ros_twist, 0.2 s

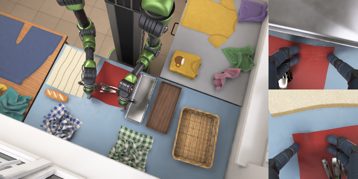R 424 -68 18, 0 0 -100, -100 0 0, 55, tips 0 -37 146, 12 36 147, -12 36 147. L 420 179 17, 0 0 -100, 99 11 0, 56, tips 0 37 145, 12 -36 147, -12 -36 147. Base. Camera 583 305 1268, -22 -8 -97, -36 93 1

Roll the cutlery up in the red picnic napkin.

right_twist: {linear: {x: 0.000, y: 0.000, z: 0.000}, angular: {x: 0.00, y: 0.00, z: 0.00}}
right_gripper: {position: 0.056}
right_thumb: {thumb_x: 0.000, thumb_y: 0.000, thumb_z: 0.000}
right_index: {index_x: 0.000, index_y: 0.000, index_z: 0.000}
right_middle: {middle_x: 0.000, middle_y: 0.000, middle_z: 0.000}
left_twist: {linear: {x: 0.000, y: 0.000, z: 0.000}, angular: {x: 0.00, y: 0.00, z: 0.00}}
left_gripper: {position: 0.056}
left_thumb: {thumb_x: 0.000, thumb_y: 0.000, thumb_z: 0.000}
left_index: {index_x: 0.000, index_y: 0.000, index_z: 0.000}
left_middle: {middle_x: 0.000, middle_y: 0.000, middle_z: 0.000}
cmd_vel: {linear: {x: 0.000, y: 0.000}, angular: {z: 0.00}}
